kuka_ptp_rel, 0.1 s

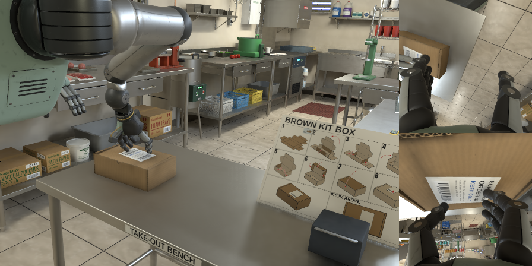R joints 93 -3 -122 86 -55 -25 89, 589 57 106, 50 3 -87, -1 100 3, 66, tips 0 -43 145, 23 41 146, 0 41 147, -23 41 146. L joints 97 67 -101 113 -75 7 56, 473 311 216, 4 -21 -98, -17 96 -21, 126, tips 0 76 145, 23 -74 147, 0 -74 147, -23 -74 147. Torso joints 817. Base. Camera -370 -724 546, 83 46 -30, 50 -87 5

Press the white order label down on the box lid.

R: GRIP(66.5)
